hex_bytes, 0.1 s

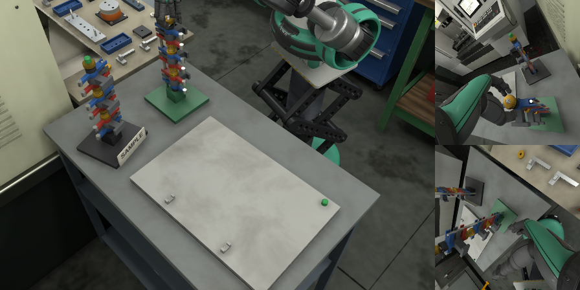R -140 832 1262, 51 17 -84, -42 90 -8, 96, tips 15 -12 123, 21 106 124, 4 106 125, -13 107 122, -28 104 102. L -153 741 1089, 1 100 -1, 36 0 93, 41, tips 15 -19 125, 24 -74 125, 7 -75 126, -10 -40 66, -21 -39 60. Base. Camera 1079, -1 77 63, 100 1 0

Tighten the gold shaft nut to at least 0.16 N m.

800800800800800800000800800800800800800800800800800800800800800800800800800800800800B198007F380080080D800800812800800800800800800800800800800
